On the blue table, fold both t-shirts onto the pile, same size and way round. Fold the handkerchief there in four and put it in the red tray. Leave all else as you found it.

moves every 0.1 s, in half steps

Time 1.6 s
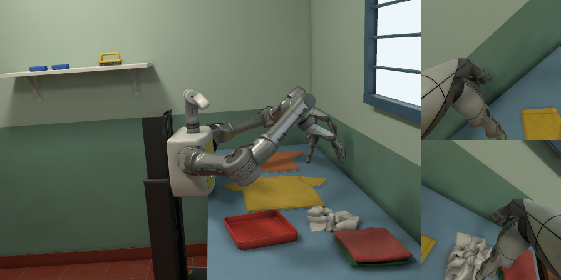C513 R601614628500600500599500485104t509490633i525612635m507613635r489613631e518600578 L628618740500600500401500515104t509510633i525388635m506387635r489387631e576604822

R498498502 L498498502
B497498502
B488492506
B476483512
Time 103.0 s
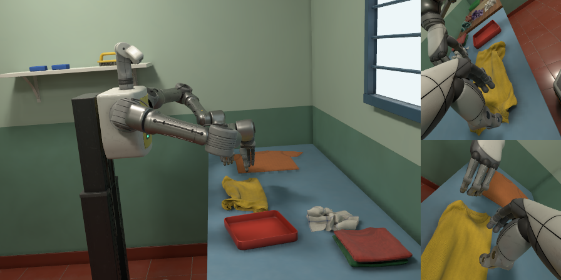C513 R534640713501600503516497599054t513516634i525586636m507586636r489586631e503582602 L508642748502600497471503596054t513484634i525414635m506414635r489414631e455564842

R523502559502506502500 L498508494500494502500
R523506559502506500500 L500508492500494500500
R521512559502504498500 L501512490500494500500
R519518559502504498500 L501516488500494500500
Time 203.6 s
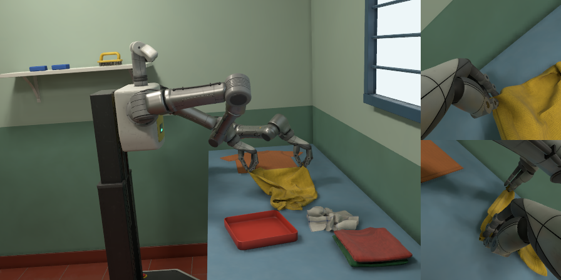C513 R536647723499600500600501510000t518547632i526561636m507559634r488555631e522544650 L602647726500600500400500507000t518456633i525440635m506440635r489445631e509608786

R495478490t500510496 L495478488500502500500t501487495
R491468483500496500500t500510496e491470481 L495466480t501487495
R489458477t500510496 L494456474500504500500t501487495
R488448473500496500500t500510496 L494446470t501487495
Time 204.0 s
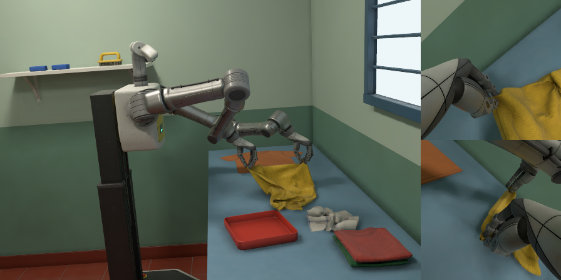C513 R534640720500600500599500512000t518547632i526561636m507559634r488555631e520538646 L601641722500600500400500509000t518456633i525440635m506440635r489445631e511606784

R488442471500496500500t500510496 L494438468500504500500t501487495
R488440469498494500500t500510496e474446460 L492436465500504500500t501487495e519462477
R488440469498494500500t500510496e472444462 L490436465500506500500t501487495
R490440471500494500500t500510496e468446460 L492436467t501487495
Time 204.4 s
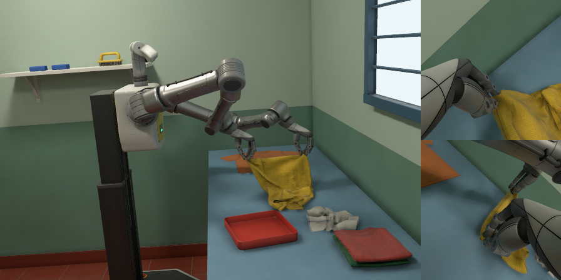C513 R532628714500600500599500516000t518547632i526561636m507559634r488555631e515527637 L600628715500600500401500512000t518456633i525440635m506440635r489445631e514599780

R490438471500496500500t500510496e464448458 L492436467500504500500t501487495
R488438471500496500500t500510496e460450458 L492438467500504500500t501487495
R488438471500496500500t500510496e458450459 L492436469500504500500t501487495
R490440473500496500500t500510496e451422483 L492438471500504500500t501487495
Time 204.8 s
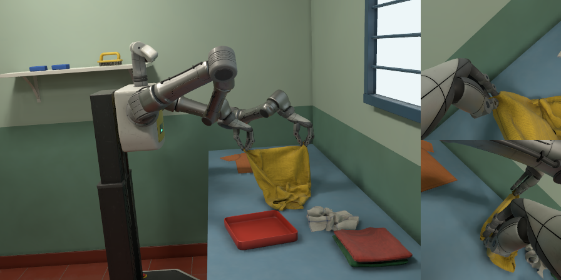C513 R531615707500600500598500519000t518547632i526561636m507559634r488555631e507516627 L599615707500600500401500515000t518456633i525440635m506440635r489445631e517591775

R489442475498496500500t500510496e434364538 L490440471t501487495
R489440475498496500500t500510496e411334577 L490440471500504500500t501487495
R492436473498496502500t500510496e406360567 L489434475t501487495
R495452480t500510496e436420532 L490432473500504500500t501487495
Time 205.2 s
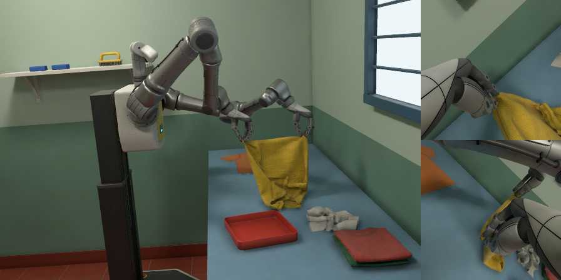C513 R529603701500600500597500522000t518547632i526561636m507559634r488555631e490487637 L597603701499600500402499518000t518455633i525440635m506440635r489445631e519583770

R499478490t500510496e475472511 L492438471t501487495
Rt500510496e500496506 L495462480t501487495
R502500500t500510496 L498484494t501487495
Rt500510496 L498496504498500498500t501487495
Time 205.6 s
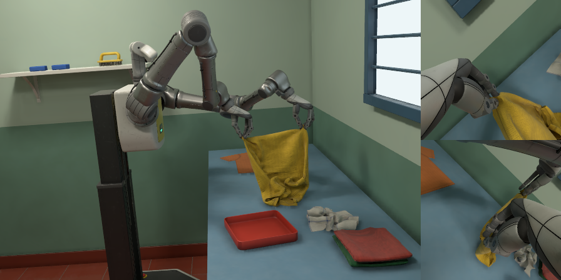C513 R529601699499600500597501522000t518547632i526561636m507559634r488555631e486483638 L597594696499600501402499519000t518455633i525440635m506440635r489445631e520577766

Rt500510496 Lt501488495
Rt500510496 Lt501488495
Rt500510496 Lt501487495
Rt500510496 Lt501487496
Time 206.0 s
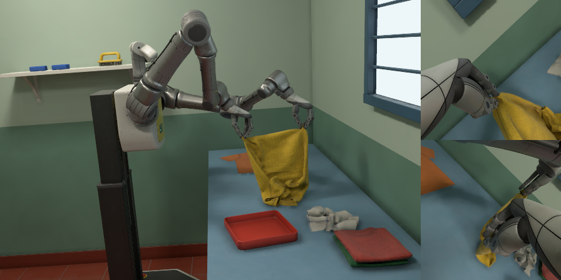C513 R529600700500600500597500523000t518547632i526561636m507559634r488555631e486483638 L596594697500600500402500519000t518455632i525440635m506440635r489445631e520578767

Rt500510496 Lt501488496 B501497500
Rt500510496 Lt501488495 B504487500
Rt500510496 Lt501488495 B508472500
Rt500510496 Lt501488495 B512459500
